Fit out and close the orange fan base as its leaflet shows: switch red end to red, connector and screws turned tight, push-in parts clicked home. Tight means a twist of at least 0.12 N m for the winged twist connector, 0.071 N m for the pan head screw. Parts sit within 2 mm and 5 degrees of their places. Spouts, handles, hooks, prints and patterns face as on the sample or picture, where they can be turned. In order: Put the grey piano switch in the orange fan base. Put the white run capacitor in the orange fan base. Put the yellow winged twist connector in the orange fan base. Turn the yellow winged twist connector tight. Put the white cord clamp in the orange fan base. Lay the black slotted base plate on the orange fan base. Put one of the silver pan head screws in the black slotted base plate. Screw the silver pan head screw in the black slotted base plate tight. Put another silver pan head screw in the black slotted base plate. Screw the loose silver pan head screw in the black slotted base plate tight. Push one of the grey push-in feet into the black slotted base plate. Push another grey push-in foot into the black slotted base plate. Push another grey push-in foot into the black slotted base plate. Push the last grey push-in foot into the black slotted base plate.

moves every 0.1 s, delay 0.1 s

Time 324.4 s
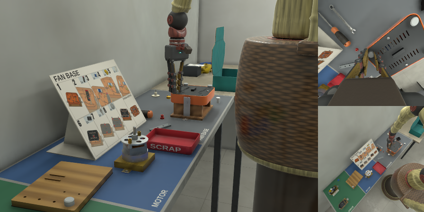C516 R518575580500600499584500554020e548412545

R501517498
hold
hold
R501512498
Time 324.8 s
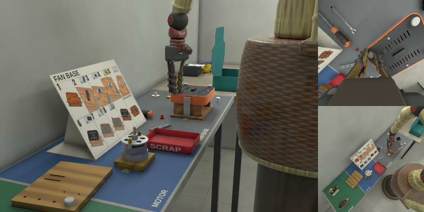C516 R518575580499600499584502554020e548413545

R501507498
R501502498
R501498498
R501497498
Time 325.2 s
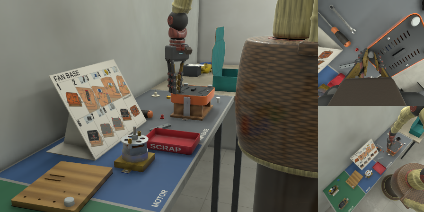C516 R518575580499600499584501554020e548412545

hold
hold
R501498499501500499511
R501499499
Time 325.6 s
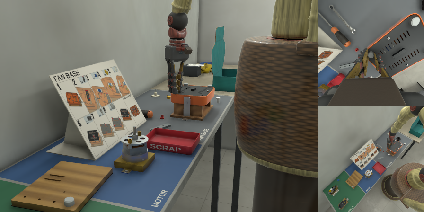C516 R518575580500600499584501554020e548412544

hold
hold
hold
hold
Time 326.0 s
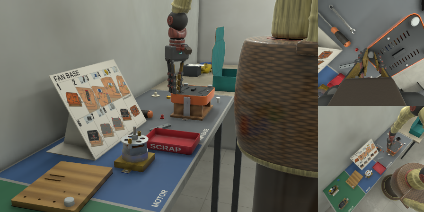C516 R518575581500600499584500554025e548412544

hold
hold
R500495498
R500489498
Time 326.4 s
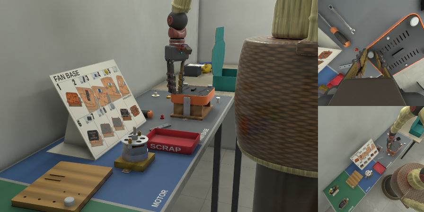C516 R518575581500600499584500554031e548411544

R500478498
R498470495
R491471484
R484478470
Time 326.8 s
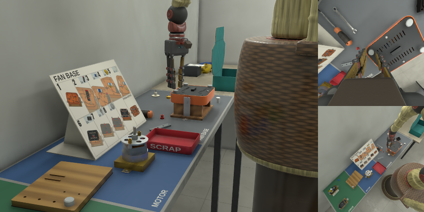C516 R517566579500600500584500554031e550403539

R477488458
R473494453
R472498450
R472498450
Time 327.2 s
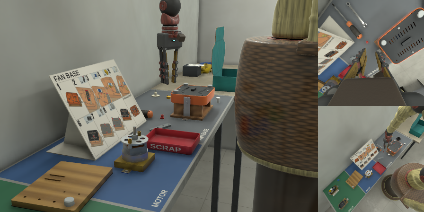C516 R508561562501600500584499554031e544399527

R473499450
R473498451
R473499451
R473499451
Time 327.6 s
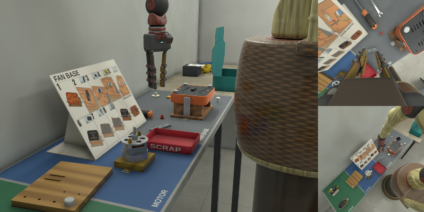C516 R496561541501600501584499554031e537399515

R473500451
R472499451
R473499452
R472498452
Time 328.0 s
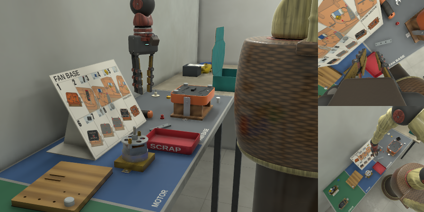C516 R485562520501600501584498554031e531399502

R473498452
R473499451
R474499451
R475499451
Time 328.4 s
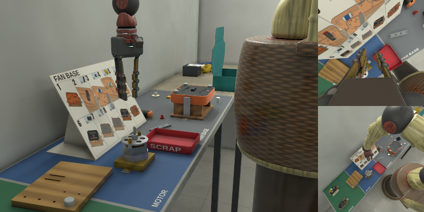C516 R473562499501600501584498554031e525402489

R476498450
R476498450
R478498449
R480499449
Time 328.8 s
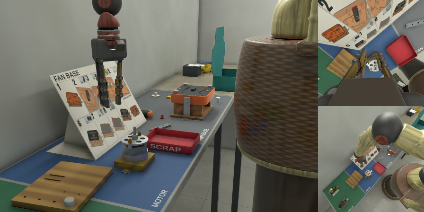C516 R464561481501600501584498554031e522404480

R482499448
R483498447
R487498446
R489498446
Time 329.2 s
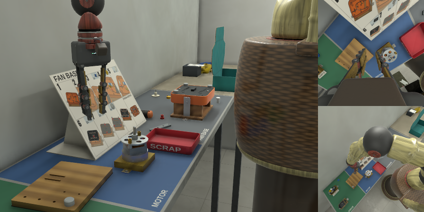C516 R456562455501600501584498554031e518408464

R494498446
R497499445
R499501445
R500507447
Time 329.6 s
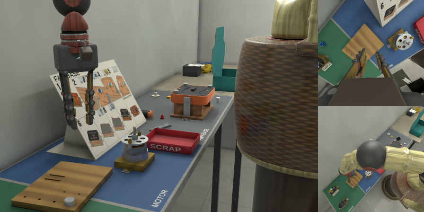C516 R453562432501600501584499554031e518412451

R500516453
R500524461
R500531469
R500535476498500501500
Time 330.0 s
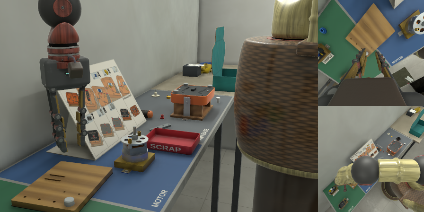C516 R453570413501600501584498554031e515423440

R501535482
R502531487
R502522492
R502514495
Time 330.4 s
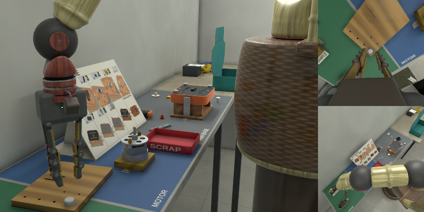C516 R453585405501600500584499554031e512434435

R501505498
hold
hold
hold
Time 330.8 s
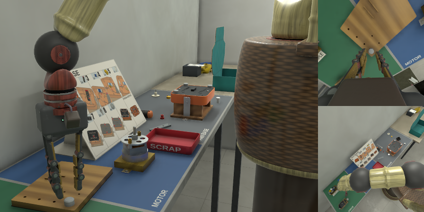C516 R453588404500600500584500554031e512435435

hold
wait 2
R502498501
hold
hold
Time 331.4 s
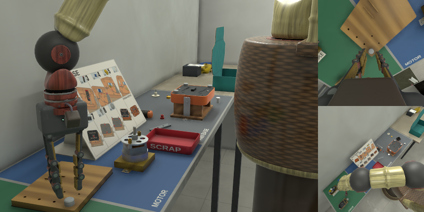C516 R453588404500600500584500554031e512435435

hold
R501502501
R501506501
R501511502
R501512501
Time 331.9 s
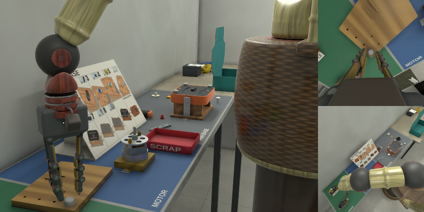C516 R453591405500600500584500554031e511438435

R502511501
R501507500
R501503500
hold
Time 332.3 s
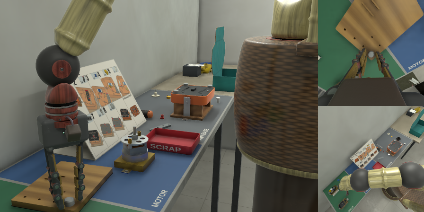C516 R453595405500600500584500554031e510441434

hold
hold
R502498501500500500484
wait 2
R501498500
hold
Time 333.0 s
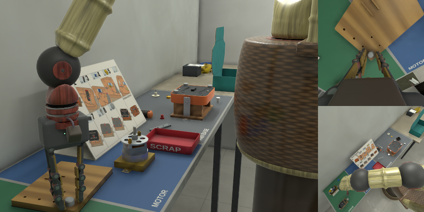C516 R453595405500600500584500554030e510441434

hold
hold
hold
hold
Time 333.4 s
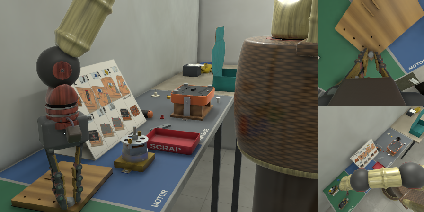C516 R453595405500600500584500554020e510441434

R501498501500500500492
R501495501
R501490500
R502481502
R502471505
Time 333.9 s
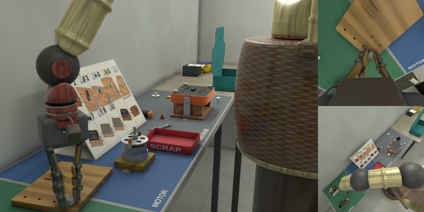C516 R453593405501600500584500554020e511439435

R501460510
R501452516500500500504
R501449524
R502451532
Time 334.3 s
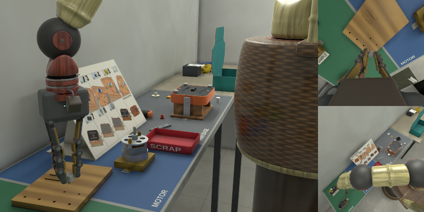C516 R453576410500600499584501554020e515423441

R502461541
R502472549
R502484554501501499500
R501493557
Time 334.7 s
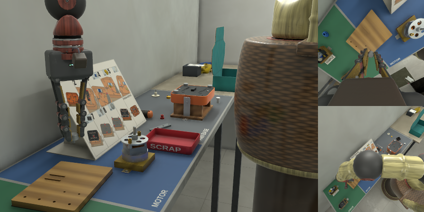C516 R453562428500600499584501554020e518411453

R503498558
R506498558
R511498557
R517498556
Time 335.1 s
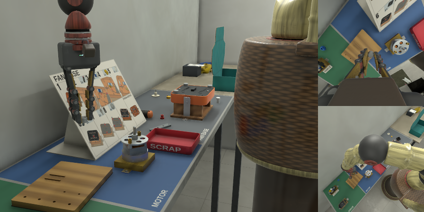C516 R453561452500600499585500553020e518408466

R522498554
R526498552
R529499550
R532499549
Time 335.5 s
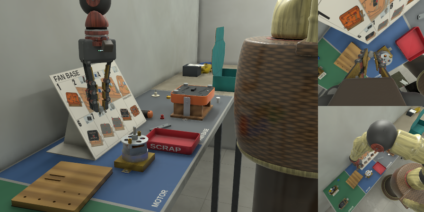C516 R462561475500600499585500553020e522404479

R534498547
R536498546
R538498545
R539499544
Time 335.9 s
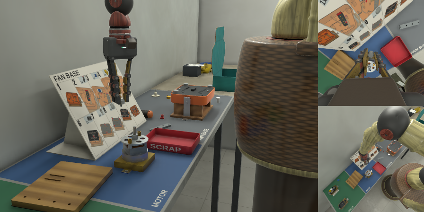C516 R476561495500600499585501553020e528399491

R540499543
R541499542
R541498542
R541498542
